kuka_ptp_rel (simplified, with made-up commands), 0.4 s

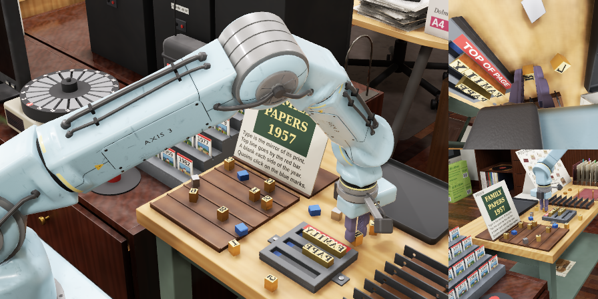R joints 34 61 24 84 -45 49 -86, 620 -207 16, 1 -1 -100, 97 -24 1, 16. Torso joints 504. Base. Camera -194 -706 769, 60 61 -53, 71 -70 -1

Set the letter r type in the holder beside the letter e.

PTP_REL {A1 0.22, A2 -1.33, A3 0.31, A4 0.64, A5 0.25, A6 0.80, A7 -0.44}
GRIP(10.3)
